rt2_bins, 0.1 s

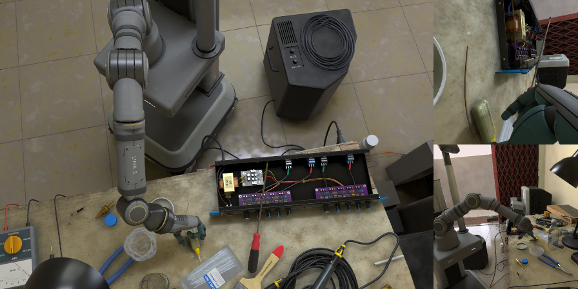R 433 454 717, 35 45 -82, -79 61 0, 22, tips 12 15 104, 13 64 105, 6 36 62. Camera 464 552 1806, -25 -17 -95, -56 83 0

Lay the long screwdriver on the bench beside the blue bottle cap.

0 132 123 135 128 128 128 184 128 128 128 128 128 128 128 128 128
